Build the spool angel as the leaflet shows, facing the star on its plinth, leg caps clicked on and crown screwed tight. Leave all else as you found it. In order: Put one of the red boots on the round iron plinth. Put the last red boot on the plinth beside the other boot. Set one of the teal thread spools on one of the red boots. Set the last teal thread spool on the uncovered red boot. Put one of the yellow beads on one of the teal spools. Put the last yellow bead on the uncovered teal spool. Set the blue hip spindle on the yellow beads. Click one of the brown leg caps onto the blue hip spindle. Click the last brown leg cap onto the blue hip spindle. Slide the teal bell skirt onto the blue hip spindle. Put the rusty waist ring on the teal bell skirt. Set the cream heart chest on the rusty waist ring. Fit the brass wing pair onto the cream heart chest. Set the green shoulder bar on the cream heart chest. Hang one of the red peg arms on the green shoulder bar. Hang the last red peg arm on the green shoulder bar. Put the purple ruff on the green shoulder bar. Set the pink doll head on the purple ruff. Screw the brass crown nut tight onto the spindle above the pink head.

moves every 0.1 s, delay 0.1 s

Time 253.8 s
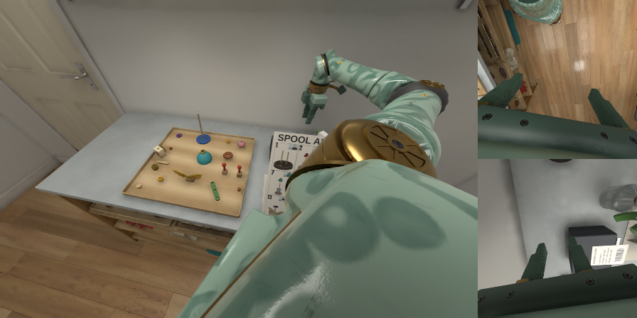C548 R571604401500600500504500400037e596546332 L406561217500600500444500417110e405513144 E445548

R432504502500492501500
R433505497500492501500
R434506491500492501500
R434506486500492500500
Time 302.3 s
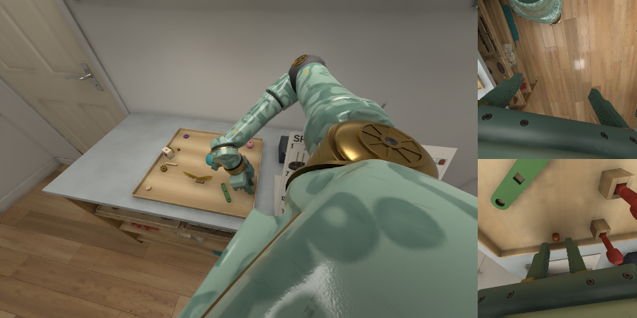C548 R513634331541591496509500600027e545543358 L406560217500600500444500417110e405513144 E445548

R500504500
hold
hold
R500499500500500500473
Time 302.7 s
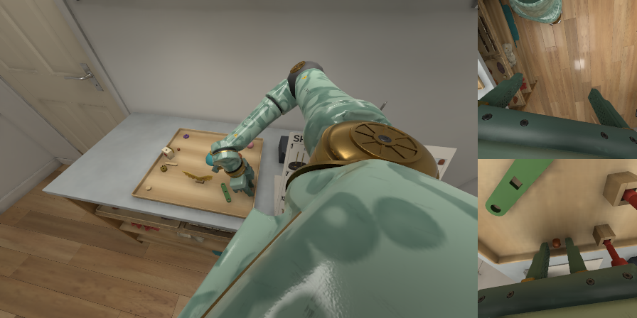C548 R513637331541591496509500600027e545545357 L406560217500600500444500417110e405513144 E445548

hold
hold
hold
R500498499
R500490499
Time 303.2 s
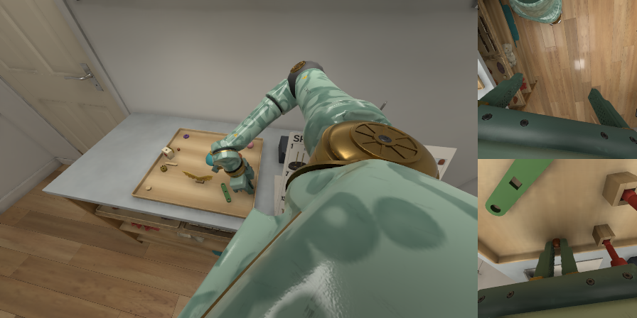C548 R513637331541591496509500600012e545545357 L406560217500600500444500417110e405513144 E445548

R500481500e514497499
R501474500e517500497
R501473500e516497498
R501482499
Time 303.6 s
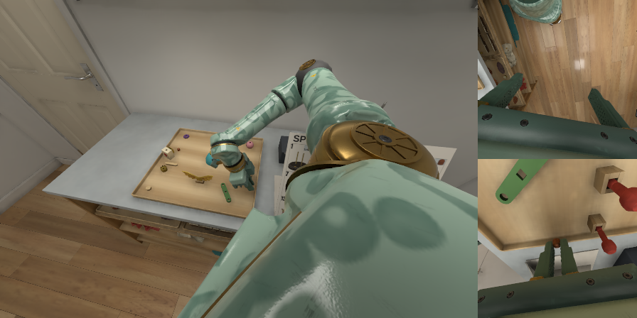C548 R513629331540591496509500600012e549544357 L406561217500600500444500417110e405513144 E445548

R500493500
hold
hold
R501487500
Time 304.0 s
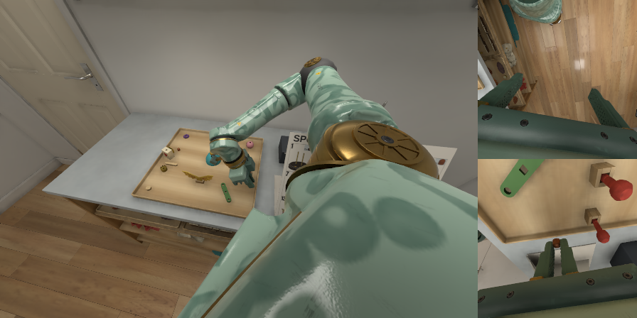C548 R513625331541591496509500600012e552543357 L406560217500600500444500417110e405513144 E445548

R502474502
R509468516500501500500
R518471532500503500500
R525481546500504500500
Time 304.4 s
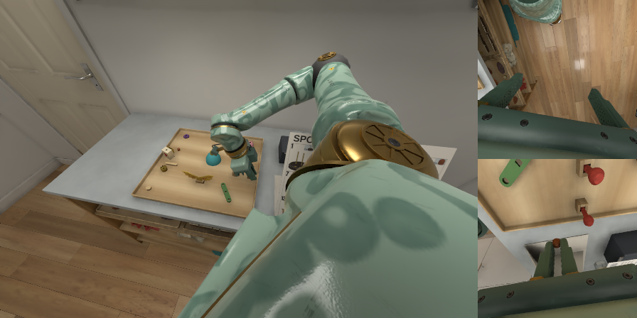C548 R516616335540592496510500599012e557540356 L406560217500600500444500417110e405513144 E445548

R529490554500505499500
R532495556500505499500
R534496556501504499500
R539496552501504499500
